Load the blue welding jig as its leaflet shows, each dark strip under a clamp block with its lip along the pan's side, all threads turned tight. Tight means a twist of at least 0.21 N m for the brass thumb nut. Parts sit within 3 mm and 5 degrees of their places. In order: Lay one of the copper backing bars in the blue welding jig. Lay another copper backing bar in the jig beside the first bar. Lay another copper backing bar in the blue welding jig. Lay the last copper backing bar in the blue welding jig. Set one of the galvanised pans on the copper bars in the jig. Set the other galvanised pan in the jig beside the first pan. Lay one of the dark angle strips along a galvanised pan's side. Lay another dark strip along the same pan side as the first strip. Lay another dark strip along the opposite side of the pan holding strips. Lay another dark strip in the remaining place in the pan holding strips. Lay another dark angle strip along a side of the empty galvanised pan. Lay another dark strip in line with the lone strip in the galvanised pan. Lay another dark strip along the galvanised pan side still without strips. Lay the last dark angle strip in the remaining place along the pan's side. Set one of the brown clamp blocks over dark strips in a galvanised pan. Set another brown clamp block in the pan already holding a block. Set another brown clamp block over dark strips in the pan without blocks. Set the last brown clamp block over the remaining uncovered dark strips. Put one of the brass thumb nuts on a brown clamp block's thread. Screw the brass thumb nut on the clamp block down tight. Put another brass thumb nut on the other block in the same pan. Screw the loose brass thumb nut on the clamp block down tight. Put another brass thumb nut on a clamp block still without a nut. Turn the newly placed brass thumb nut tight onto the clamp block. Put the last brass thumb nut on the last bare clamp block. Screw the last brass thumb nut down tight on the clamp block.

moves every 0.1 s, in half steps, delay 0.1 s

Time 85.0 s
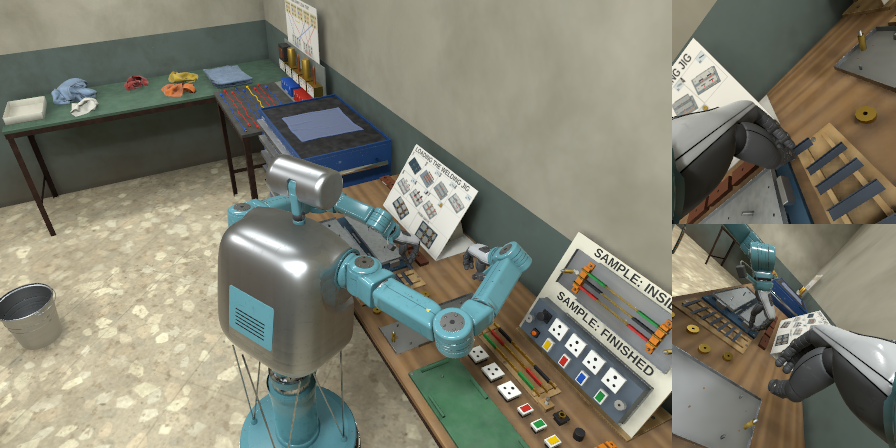C535 R592753538492597525470474592022t515529624i522565625m504565625e559728454 L547781594504600502408504461000t514460624i521448625m504447625e466739637

L402488592503500495500e393500585
L402492592503500495500e383502577
L400498592503500493500e369502567
L400506592503500493500
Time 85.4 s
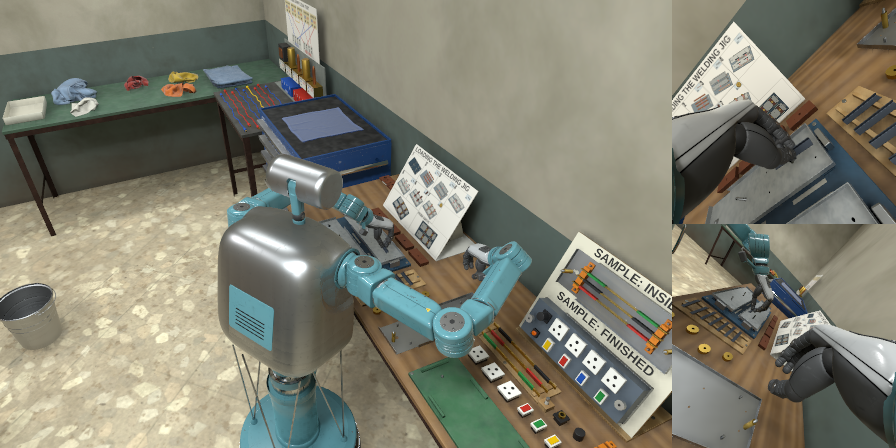C535 R592753538492597525470474592022t515529624i522565625m504565625e559729454 L527779613509600504408510461000t514460624i521448625m504447625e442739653

L402514592503500495500
L406520589503500495500
L407522585503500493500e351504507
L426528567
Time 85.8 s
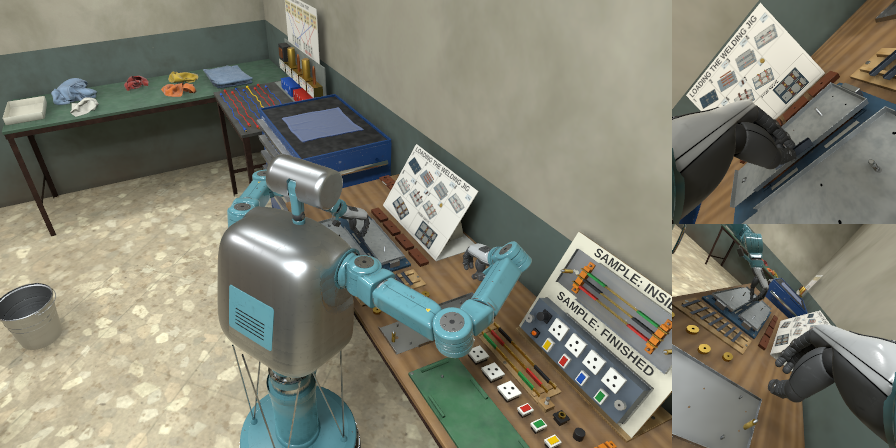C535 R592753538492597525470474592022t515529624i522565625m504565625e559729454 L506782632514599506409515461000t514460624i521448625m504447625e410742658

L456534540500500498500
L483530517500500500500
L495516505
hold
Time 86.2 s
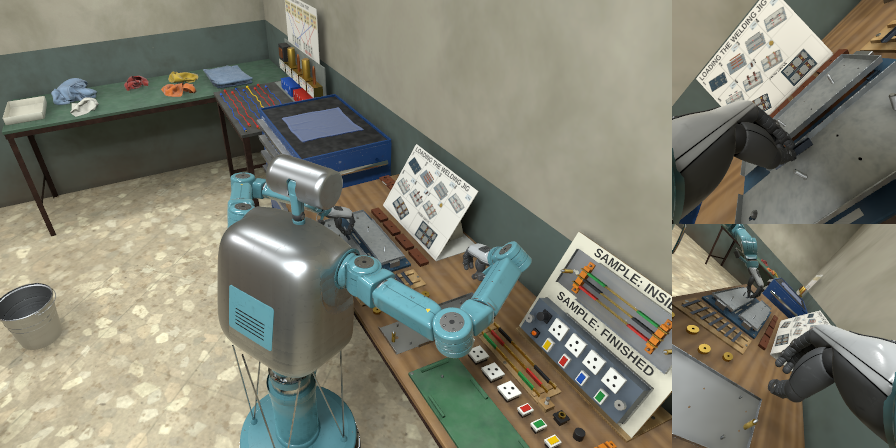C535 R592753538492597525470474592022t515529624i522565625m504565625e559729454 L498787640516599507409517462000t514460624i521448625m504447625e400743657

hold
hold
L500512500500494500500
L500520502500488500500
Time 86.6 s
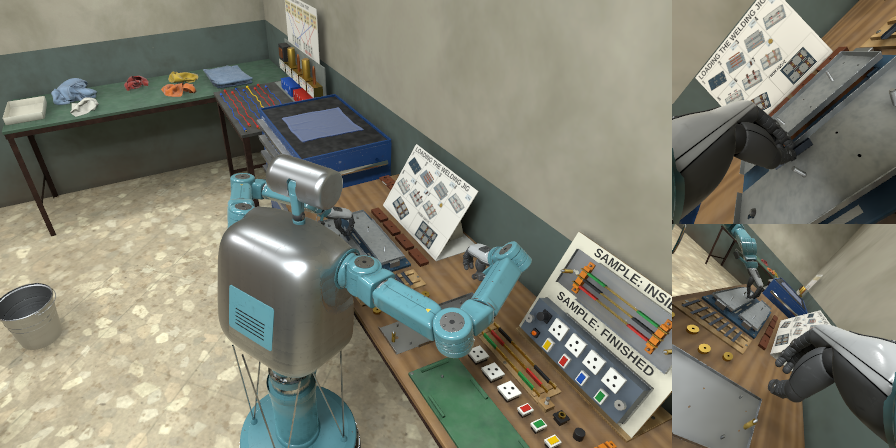C535 R592753538492597525470474592022t515529624i522565625m504565625e559729454 L498788640516599507410517460000t514460624i521448625m504447625e401744657

L500516502500490500500
hold
hold
Lt501489496i500504498m500502499
L500504500t500496499i500501500m500501500
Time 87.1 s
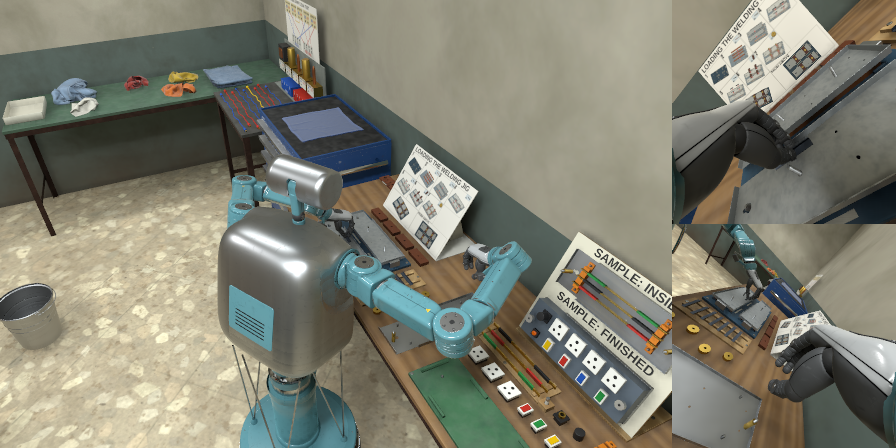C535 R592753538492597525470474592022t515529624i522565625m504565625e559729454 L498790640516598508412517456000t514460624i521448624m504447624e402745657

Lt500501500i500499500m500499500
Lt500502500i500499500
Lt500502500i500499500m500497500
Lt500503500i500498500m500497500
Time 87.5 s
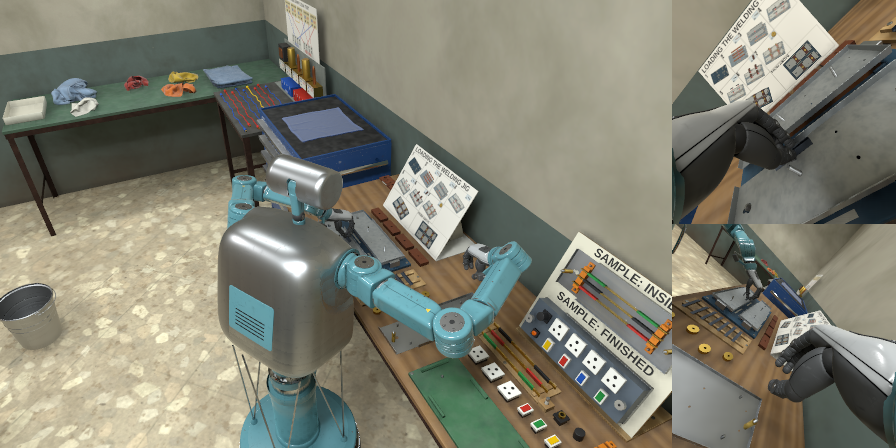C535 R592753538492597525470474592022t515529624i522565625m504565625e559729454 L498790640516598508412517456000t514461624i521446625m504447624e402746657

Lt500507500i500494500m500492501
Lt500510500i500490500m500489501
Lt501512501i500490501m500489502
Lt501513502i500489502m500489503
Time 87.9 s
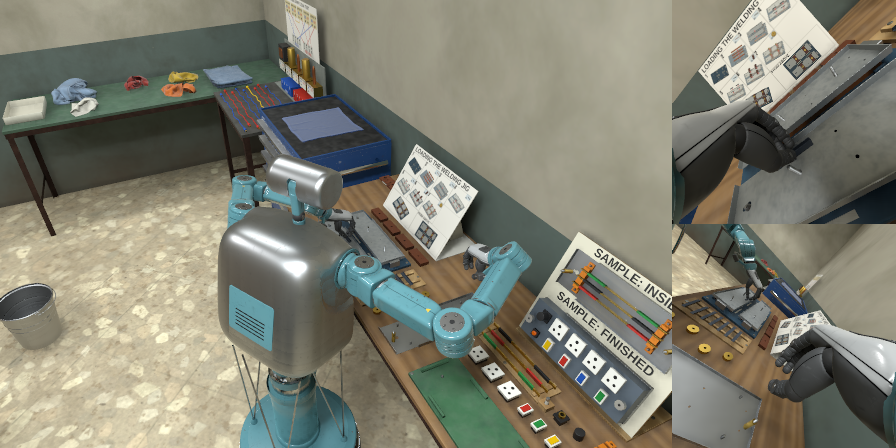C535 R592753538492597525470474592022t515529624i522565625m504565625e559729454 L498790640516598508412517456004t515461623i521443623m504442623e402745657

Lt500515502i500489502m500489503
L500500498499506504500t500517502i501488502m500488504
L502494500497512507500t499519503i501487503
L507492503494510511500t498518503m500489504
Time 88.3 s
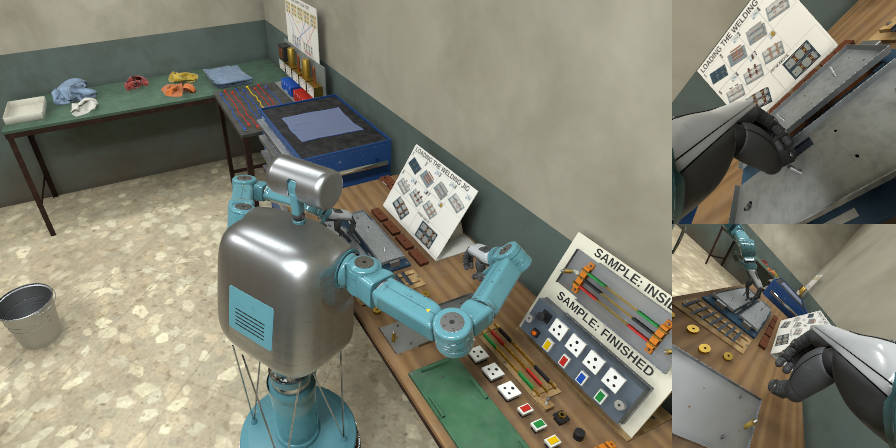C535 R592753538492597525470474592022t515529624i522565625m504565625e559729454 L498789640514599507410515458014t517466623i521438624m504436624e402744657

L511494506493504515500t497514502m500493503
L511494506493502517500i500505500m500504500
L509500505494500515500t497505500i500507499m500508498
L505508505496500511500t497501500i500507499
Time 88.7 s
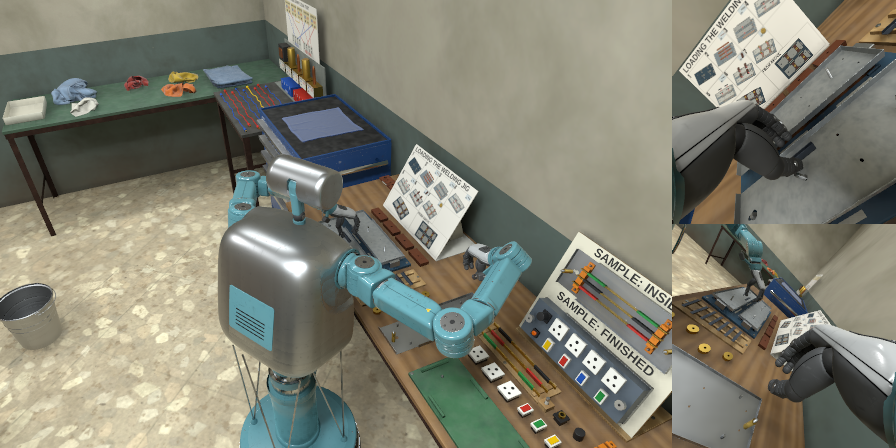C535 R592753538492597525470474592022t515529624i522565625m504565625e559729454 L500788641503600501408503461032t516479625i521432626m504431627e408741658

L501512504t498498501m500504499
L500512502t498496501
L500512500t499495500
Lt501494499
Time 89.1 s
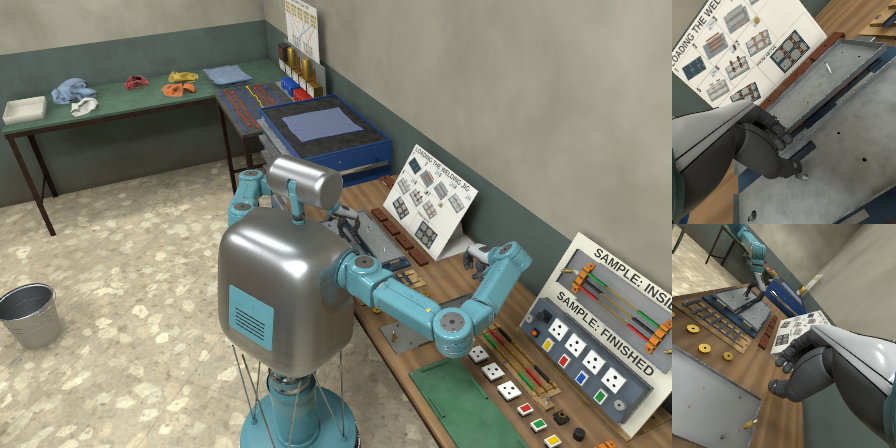C535 R592753538492597525470474592022t515529624i522565625m504565625e559729454 L500790641500600500408500461024t513476626i521437625m504437625e409741658

Lt502493499
Lt502493499
Lt502493499
hold
